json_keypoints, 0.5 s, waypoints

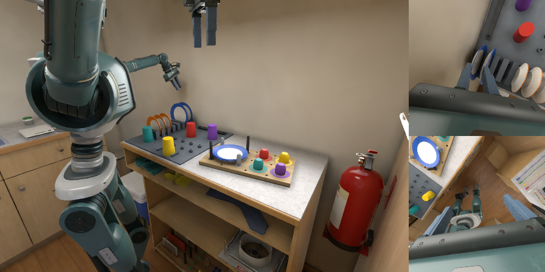R 360 -209 1374, 0 0 -100, 0 -100 0, 110. L 431 656 1143, 45 2 -89, -70 -62 -36, 24. Base. Camera 200 -749 1341, 26 89 -37, 96 -29 -2
{"right": {"points": [360.3, -209.2, 1494.2, 360.3, -144.1, 1374.2, 360.3, -274.1, 1374.2]}, "left": {"points": [376.7, 654.3, 1249.7, 415.4, 642.7, 1134.6, 446.2, 669.8, 1150.6]}, "base": [0.0, 0.0, 0.000]}

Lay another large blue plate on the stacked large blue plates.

{"left": {"points": [342.5, 684.1, 1157.8, 382.1, 673.2, 1042.9, 412.6, 700.4, 1059.2]}}
